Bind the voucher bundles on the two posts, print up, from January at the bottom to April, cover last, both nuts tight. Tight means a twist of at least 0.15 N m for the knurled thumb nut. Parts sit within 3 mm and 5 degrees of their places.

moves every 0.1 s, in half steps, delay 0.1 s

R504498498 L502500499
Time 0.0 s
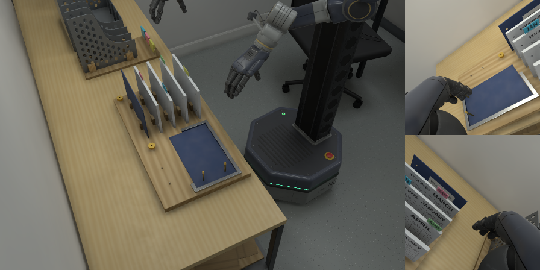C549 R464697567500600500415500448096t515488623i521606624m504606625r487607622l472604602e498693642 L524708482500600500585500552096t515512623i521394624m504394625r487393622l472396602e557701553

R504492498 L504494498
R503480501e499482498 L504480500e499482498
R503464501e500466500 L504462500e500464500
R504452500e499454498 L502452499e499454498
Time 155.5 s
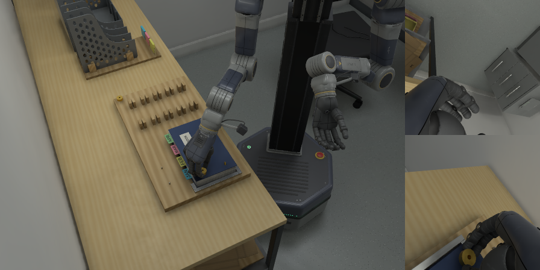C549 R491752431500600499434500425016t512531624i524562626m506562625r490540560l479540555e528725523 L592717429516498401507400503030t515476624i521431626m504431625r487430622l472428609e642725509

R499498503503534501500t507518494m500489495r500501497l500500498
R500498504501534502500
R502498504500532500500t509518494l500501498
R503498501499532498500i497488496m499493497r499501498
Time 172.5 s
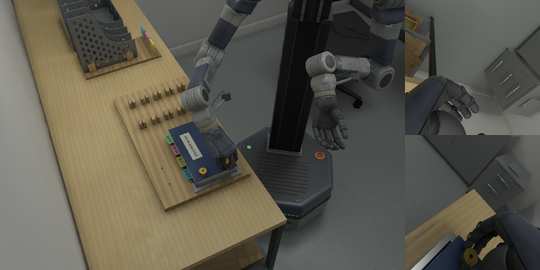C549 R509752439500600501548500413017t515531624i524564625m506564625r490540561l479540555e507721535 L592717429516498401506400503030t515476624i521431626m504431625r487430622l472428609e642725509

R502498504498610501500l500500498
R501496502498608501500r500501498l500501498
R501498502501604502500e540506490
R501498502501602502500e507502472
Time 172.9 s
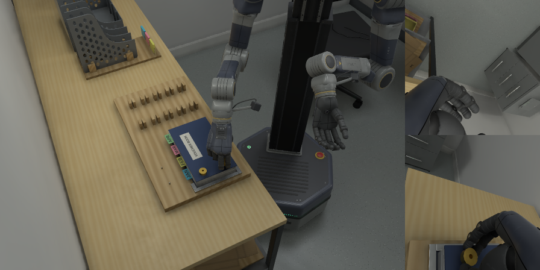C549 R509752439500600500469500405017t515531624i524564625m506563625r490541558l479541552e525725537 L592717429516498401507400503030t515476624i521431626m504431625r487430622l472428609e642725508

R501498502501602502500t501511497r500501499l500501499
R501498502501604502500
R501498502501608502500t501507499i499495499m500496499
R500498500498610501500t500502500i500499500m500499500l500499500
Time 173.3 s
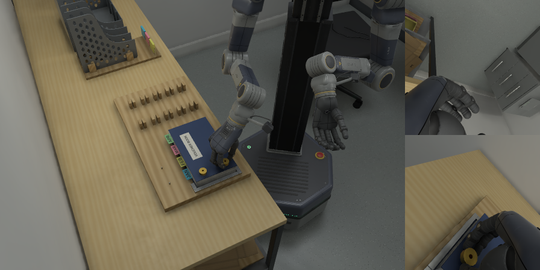C549 R509752439500600500412500453017t516531624i524564625m506563625r490542557l478542551e518723523 L592717429516498401506400503030t515476624i521431626m504431625r487430622l472428609e642725508

R500496500498596501500t500499500i500501500m500502500r500499501l500499501
R501496502500556500500t500499499i500503500m500503500
Rt501498499i500504500m500504500
Rt500497500i500504500m500503500
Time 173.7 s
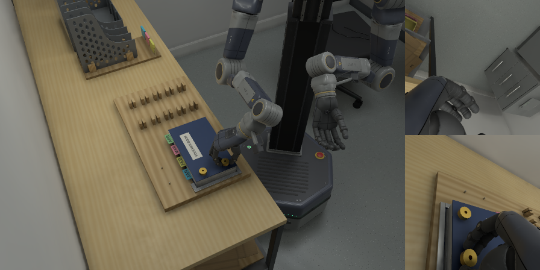C549 R509752439499600500400499507022t515528624i524565625m506566625r490541558l478541552e517720511 L592717428516498401507400503030t515476624i521431626m504431625r487430622l472428609e642725508

Rt500498500
R501500502500500500500m500502500r500500502l501500501
R501500502500498500500t500498500r500500504l501498503
R501500502500466500500i499501500
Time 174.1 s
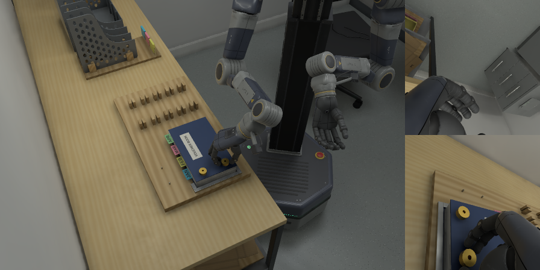C549 R509752439500600500400500507028t515526624i524569625m506569625r490541559l478541553e517720511 L592717429516498401507400503030t515476624i521431626m504431625r487430622l472428609e642725508

R499500503502422499500t500498501l500499504
R500498504502398499500r500500502l500500503
R500496504499394498500m501501500l500500503
R501498502497398499500r500500502
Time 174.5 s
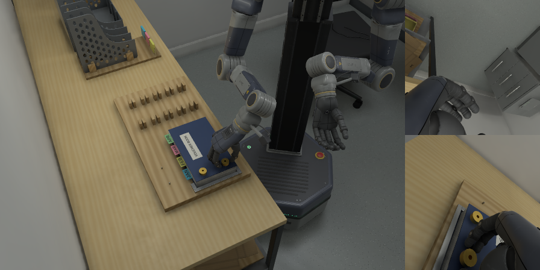C549 R509752439500600501413501451031t515524624i523570625m506569625r491541562l478539557e521725529 L592717429516498401506400503030t515476624i521431626m504431625r487430622l472428609e642725508

R500498500498404501500r500500502l500500502
R500498500498406501500
R498498501498404501500r499500502
R499498503498404501500e475496498
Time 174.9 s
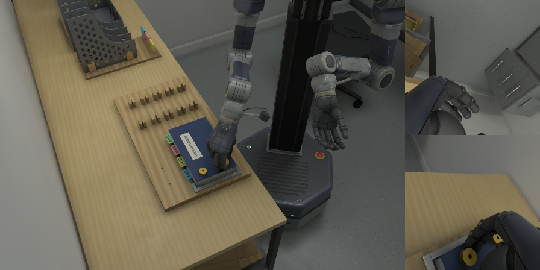C549 R509752439500600501467501406031t515524625i523570625m507570625r490541565l478539559e527726537 L592717429516498401507400503030t515476624i521431626m504431625r487430622l472428609e642725508

R499498503500398500500
R497500504500392500500
R498500501499388498500
R500500500501388497500t500504500i500497500m500496500
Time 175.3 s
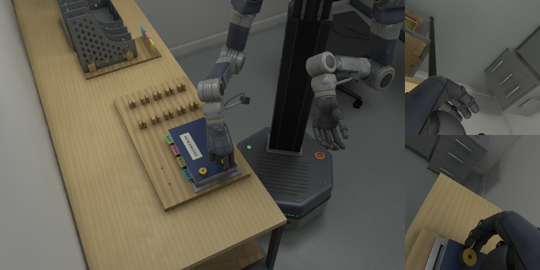C549 R509752439499600500543500410031t515524625i523570625m507570625r490541566l478539560e511722531 L592717429516498401506400503030t515476624i521431626m504431625r487430622l472428609e642725508

R501498502502388499500t500506500i500495500m500495500
R501498502500388500500t500506500m500495500
R503498501500388500500t500505500m500495500
R503498501502400499500t500503499m500499499
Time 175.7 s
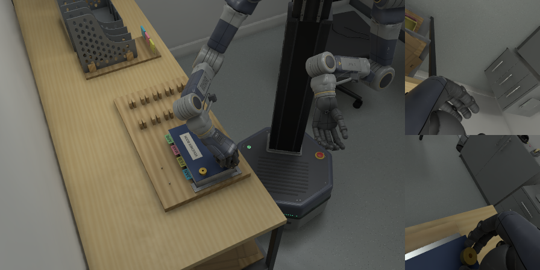C549 R508752439500600500596500471021t515530625i524566626m507566626r490541566l478539560e493710514 L592717429516498401506400503030t515476624i521431626m504431625r487430622l472428609e642725509

R501496502502474499500t500507497i500497499m499497498r500500498l501501498
R502498504500558500500t501512496i499494498m499495497r500500497
R501498506498600501500t501509497i499495498m500496498l501501497e544558585
R503498505498610501500i499495499m500496499r500500497
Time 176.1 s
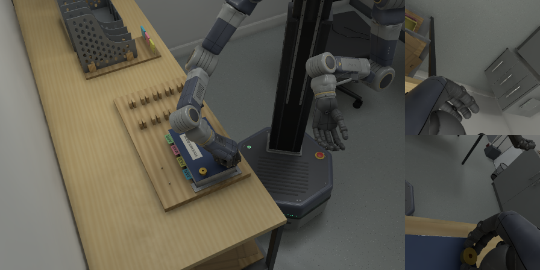C549 R508752439500600501596500471018t514532623i524565625m506564624r490541564l479540558e496714519 L592717428516498401506400503030t515476624i521431626m504431625r487430622l472428609e642725509

R504498503500612500500t502509498m500495499r500500497l501500498
R503498501500612500500t503510497i499494498m500493498l500500498
R503498501501612502500t503511497i499493498r500500497l500500498
R503498501499610503500l500500498
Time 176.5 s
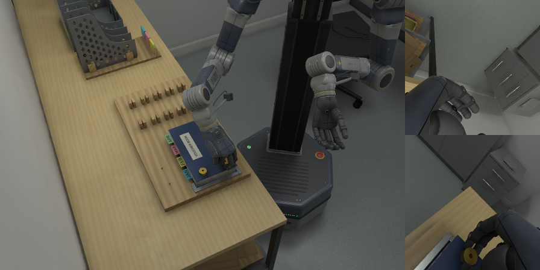C549 R509752439501600501543500410017t515532624i524565625m506564625r490541561l479540555e516724533 L592717429516498401506400503030t515476624i521431626m504431625r487430622l472428609e642725508

R503496501499606503500r500501497l500501498
R503496501499604503500l500501498
R501498502501600502500e521502497
R501498502501594502500r500501498l500501498
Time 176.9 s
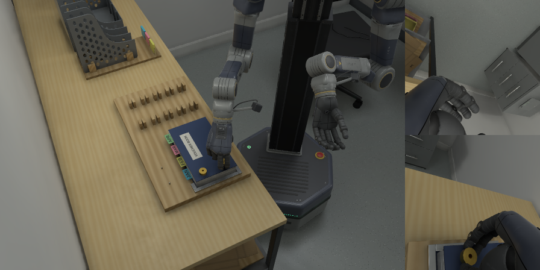C549 R509752439501600501465501406017t515532624i524565625m506564625r490541558l478541552e528726537 L592717429516498401506400503030t515476624i521431626m504431625r487430622l472428609e642725508

R502498499501594502500
R500498500499600503500
R500498500499606503500t501508498i499496499m500497499r500501500
R500498500500610500500t500502500i500499500m500499500r500500501l500500501
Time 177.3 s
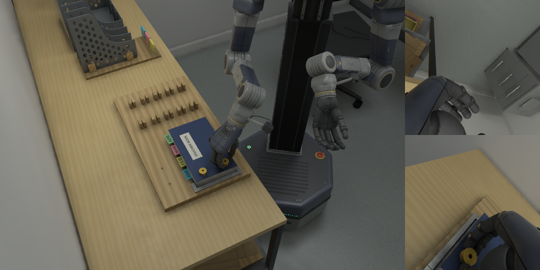C549 R509752439500600500412500453017t516532624i524564625m506563625r490542556l478542551e521724524 L592717429516498401506400503030t515476624i521431626m504431625r487430622l472428609e642725508

R498496501500584500500t500499500i500501500m500501500
R498498501500502500500t500498500i500503500m500503500
R499500503502426499500t501498500i500504500m500504500
R499500507502396499500t501498499m500504500
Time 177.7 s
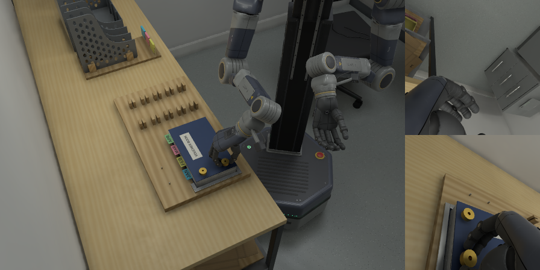C549 R509752439500600500402500480023t515528624i524566625m506565625r490542557l478542552e520723521 L592718428516499401507400503030t515476624i521431626m504431625r487430622l472428609e642725509

R500498504500394500500
R501498502499398498500t500498500r500499501l500499501
R500500500497404499500t500498500m500501500r500498503l501497503
R500500500498406501500i500501500r500499506l501499503
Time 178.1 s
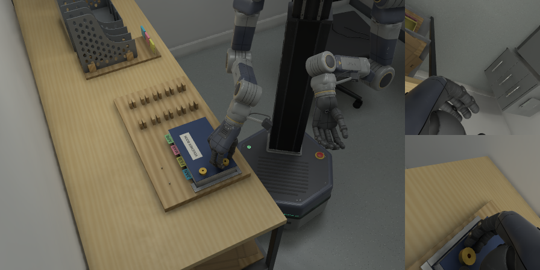C549 R509752440500600501444501417028t515526624i524569625m506569625r490541558l477541552e528726536 L592717429516498401506400503030t515476624i521431626m504431625r487430622l472428609e642725508

R500498500498404501500t500498500l501498503
R498498501499400498500r500499503l501498503
R499498503499396498500r500500502l501499503
R499498503500390500500r500500502
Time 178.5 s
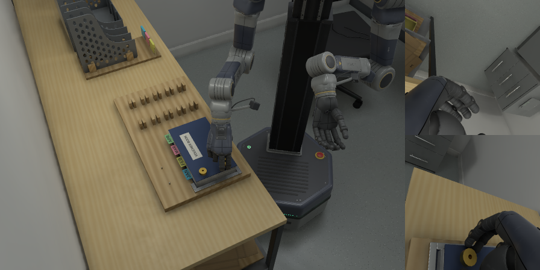C549 R509752439500600501513501401030t515524624i524570625m506569625r490540563l479538557e522725533 L592717429516498401506400503030t515476624i521431626m504431625r487430622l472428609e642725508

R498500501500388500500r500500502
R500500500500388500500r500500502l500500501e401462438
R501498502499388498500l500500501
R499498503502388499500t500503500i500496500m500496500l500500501
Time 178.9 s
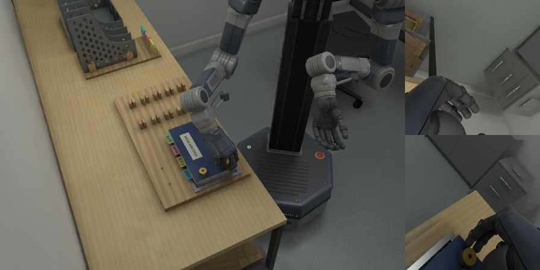C549 R509752439499600500582501443030t515524624i524570625m506569625r490540566l479539558e503718520 L592717429516498401506400503030t515476624i521431626m504431625r487430622l472428609e642725508

R503498501502388499500
R503496501500412500500i500496500m500496500
R503496501499456498500t500503500i500496500m500501500
Ri499500500
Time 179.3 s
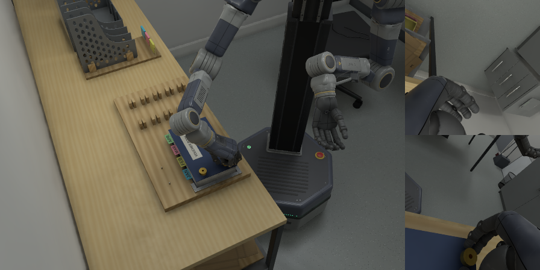C549 R509752439500600500599500510024t515527624i524566625m506566625r490540566l479539559e495708506 L592717428516498401506400503030t515476624i521431626m504431625r487430622l472428609e642725509

R499500503500498500500t500503500i500501500
R499500503t500503501
hold
Rt500502500i500497500m500498500r500500499
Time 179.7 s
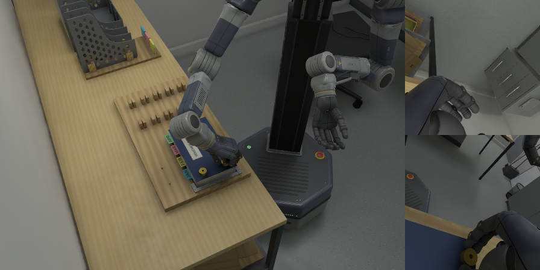C549 R508752439500600500599500513022t515530624i524566625m506568625r490540566l479539559e495707505 L592717429516498401506400503030t515476624i521431626m504431625r487430622l472428609e642725509

R503498501500506500500t500508498i499493499m500494499r500500497l500501498
R504498503499542503500t501513496i499491498m500492498l501500497
R502498504499586503500t501511496i499493498m500494498r500500497l501501497
R502498504498606501500t501512496i499493498r500500497l501501498
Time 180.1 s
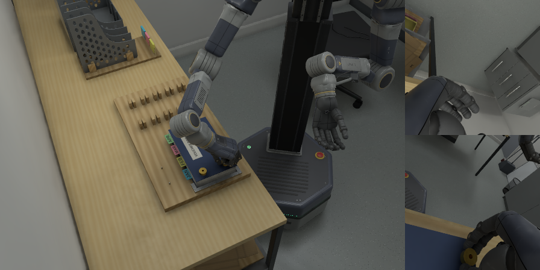C549 R509752439499600500600501491017t515532624i524564625m506565625r490540563l479539557e498713513 L592717428516498401506400503030t515476624i521431626m504431625r487430622l472428609e642725509

R501498502498610501500t502512496m500494498r500500497l500500498
R503498501500612500500t502513496i499492498r500500497l500500498
R503498501500612500500m499493498r500500497l500500498
R503498501498610501500l500501498
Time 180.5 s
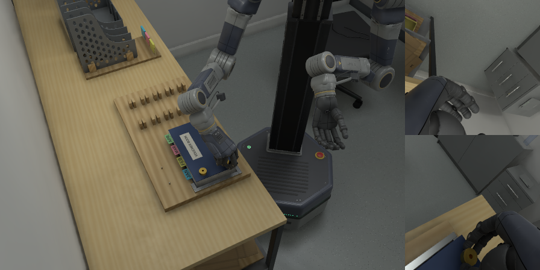C549 R509752439500600500560501420017t515532624i525563625m507564625r490540560l479540554e516724529 L592717429516498401506400503030t515476624i521431626m504431625r487430622l472428609e642725508

R503498501498608501500r500501498l500501498
R501498502500604500500
R501498502500596500500
R501498502501592502500i498493498r499501499l500501499
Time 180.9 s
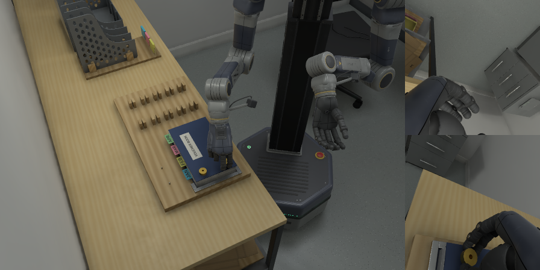C549 R509752439500600500485500401017t515532624i525563625m506564625r490541558l479541552e529726537 L592717429516498401507400503030t515476624i521431626m504431625r487430622l472428609e642725508

R501498502501592502500
R500498500500596500500
R499498503498600501500m500494498r500501499
R499498503498604501500t502510497i499494498m500496498
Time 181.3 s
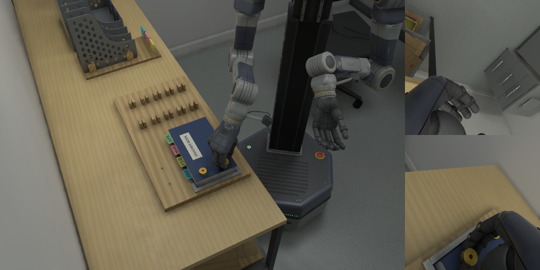C549 R509752439500600500425500434017t515532624i524563625m506564625r490542557l478542551e524725530 L592717429516498401506400503030t515476624i521431626m504431625r487430622l472428609e642725508

R498498501500610500500t500503499i500498499m500499499
R498496501500596500500t499499500i500501500m500501500r500499501
R499496503500520500500t500499500i500503500m500503500
R500498504502436499500t500498500i500504500m500504500
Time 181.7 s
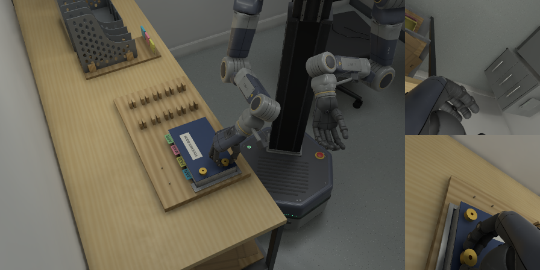C549 R509752439499600500400499496020t514529624i524564625m506565625r490542557l478542551e521722516 L592717428516499401507400503030t515476624i521431626m504431625r487430622l472428609e642725508

R501500506502398499500t501497500i500505500m500505500
R500498504500394500500t500495500i500504500m500503500r500500502l500498504
R501498502498398501500t500496500r500499506l500499503
R500500500498404501500l501499506
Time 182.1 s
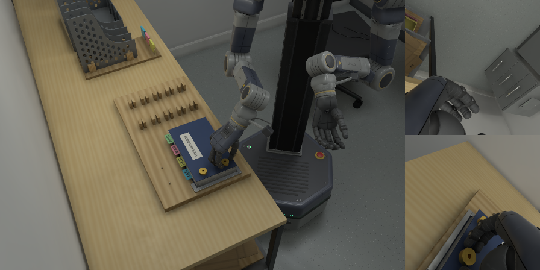C549 R509752440500600501427501432029t515525624i524569625m506570625r490541558l478540553e527726534 L592717429516498401506400503030t515476624i521431626m504431625r487430622l472428609e642725509

R500500500500406500500l501499504
R500498500499408498500i499500500r500500502l501499504
R498498501497406499500r500500502l500500502
R498498501498398501500r500500502l500500502
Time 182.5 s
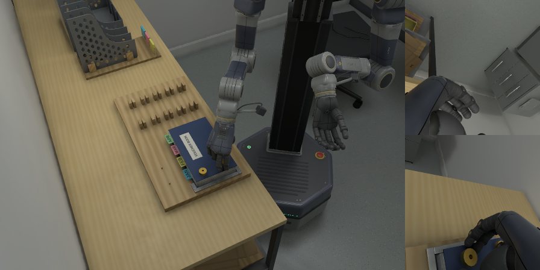C549 R509752439500600501489501401031t515524624i524570625m506570625r490540564l479539558e528726535 L592717429516498401506400503030t515476624i521431626m504431625r487430622l472428609e642725508

R499498503500392500500r500500502e428488459
R501498502500390500500
R499498503500388500500t500505500i500495500m500496500
R500498500500388500500
